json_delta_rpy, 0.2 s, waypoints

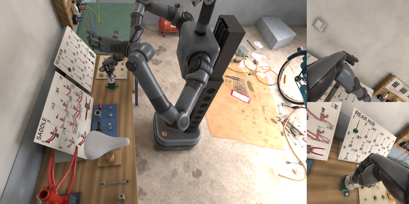R 580 15 946, 1 8 -100, 89 -45 -3, 3, tips 14 44 122, 24 50 121, 6 77 125, -14 62 121. L 548 171 1321, 39 -91 -16, -92 -38 -8, 96, tips 17 13 122, 29 -106 123, 6 -107 125, -18 -107 121. Base. Camera 404 876 1754, -9 -60 -79, -100 6 7

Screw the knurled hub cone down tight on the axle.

{"right": {"position": {"x": 2.4, "y": -4.9, "z": 0.8}, "rotation": {"roll": -0.1, "pitch": -0.3, "yaw": -6.9}, "grip": 0.00, "thumb": {"thumb_x": 7.2, "thumb_y": 28.3, "thumb_z": -14.9}, "index": {"index_x": -0.9, "index_y": -8.7, "index_z": -4.4}, "middle": {"middle_x": 0.0, "middle_y": -13.8, "middle_z": -4.4}, "ring": {"ring_x": 0.0, "ring_y": -0.6, "ring_z": 0.0}}, "left": {"position": {"x": -0.5, "y": -1.8, "z": -0.4}, "rotation": {"roll": -0.1, "pitch": 0.1, "yaw": 0.1}, "middle": {"middle_x": 0.0, "middle_y": 0.1, "middle_z": 0.0}}}
